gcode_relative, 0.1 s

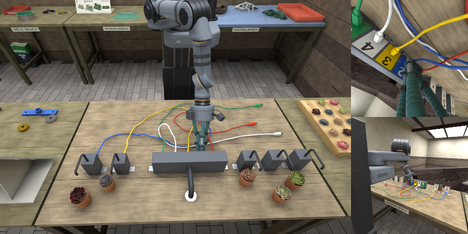R 647 58 54, 56 -1 -83, -83 2 -56, 12. Base. Camera 1082 -66 719, -69 2 -72, 3 100 0

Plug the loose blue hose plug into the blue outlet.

G91 G1 X0.0 Y0.0 Z0.0 A0.0 B0.2 C0.1 S28.4
